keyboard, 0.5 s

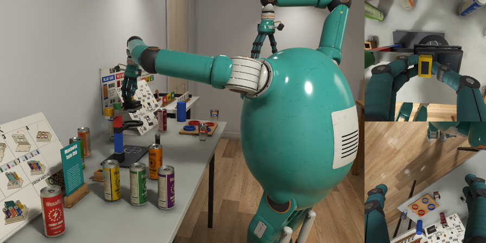R 370 62 1415, 0 100 0, -77 0 -64, 126, tips 0 -75 146, 12 74 147, -12 74 147. L -240 248 1394, -16 99 0, 28 5 96, 15, tips 0 16 144, 12 -16 146, -12 -16 146. Base. Camera 523, 0 25 97, 100 0 0

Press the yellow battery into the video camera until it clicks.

L> f5 w1 x15
